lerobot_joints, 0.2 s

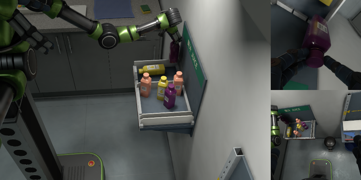R joints 90 90 139 -26 73 -25, 219 -249 1704, 63 20 -75, 11 -98 -17, 126, tips 0 -75 146, 12 74 147, -12 74 147. L joints 8 41 65 -44 -97 -72, 740 401 1158, 36 15 -92, -44 90 -2, 23, tips 0 20 144, 12 -20 146, -12 -20 146. Torso joints 823. Base. Camera 400 -858 2090, 6 68 -73, 100 -9 0
{"right_j1.pos": 89.6, "right_j2.pos": 90.4, "right_j3.pos": 138.5, "right_j4.pos": -25.8, "right_j5.pos": 73.4, "right_j6.pos": -24.8, "right_grip.pos": 100, "right_thumb_x.pos": 0.0, "right_thumb_y.pos": -74.8, "right_thumb_z.pos": 145.6, "right_index_x.pos": 11.5, "right_index_y.pos": 73.6, "right_index_z.pos": 146.7, "right_middle_x.pos": -11.5, "right_middle_y.pos": 73.6, "right_middle_z.pos": 146.7, "left_j1.pos": 7.8, "left_j2.pos": 41.0, "left_j3.pos": 65.4, "left_j4.pos": -43.7, "left_j5.pos": -96.9, "left_j6.pos": -72.4, "left_grip.pos": 18, "left_thumb_x.pos": 0.0, "left_thumb_y.pos": 20.0, "left_thumb_z.pos": 144.4, "left_index_x.pos": 11.5, "left_index_y.pos": -20.0, "left_index_z.pos": 146.1, "left_middle_x.pos": -11.5, "left_middle_y.pos": -20.3, "left_middle_z.pos": 146.4, "t1.pos": 823.2, "forward.pos": 0.0, "left.pos": 0.0, "turn_left.pos": 0.0}

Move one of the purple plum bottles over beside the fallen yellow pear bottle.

{"right_j1.pos": 89.9, "right_j2.pos": 90.4, "right_j3.pos": 138.5, "right_j4.pos": -25.6, "right_j5.pos": 73.4, "right_j6.pos": -25.0, "right_grip.pos": 100, "right_thumb_x.pos": 0.0, "right_thumb_y.pos": -74.8, "right_thumb_z.pos": 145.6, "right_index_x.pos": 11.5, "right_index_y.pos": 73.6, "right_index_z.pos": 146.8, "right_middle_x.pos": -11.5, "right_middle_y.pos": 73.6, "right_middle_z.pos": 146.8, "left_j1.pos": 7.6, "left_j2.pos": 40.6, "left_j3.pos": 64.6, "left_j4.pos": -44.3, "left_j5.pos": -96.3, "left_j6.pos": -70.4, "left_grip.pos": 7, "left_thumb_x.pos": 0.0, "left_thumb_y.pos": 4.1, "left_thumb_z.pos": 138.4, "left_index_x.pos": 11.5, "left_index_y.pos": -5.7, "left_index_z.pos": 141.2, "left_middle_x.pos": -11.5, "left_middle_y.pos": -5.5, "left_middle_z.pos": 141.4, "t1.pos": 823.4, "forward.pos": 0.0, "left.pos": 0.0, "turn_left.pos": 0.0}
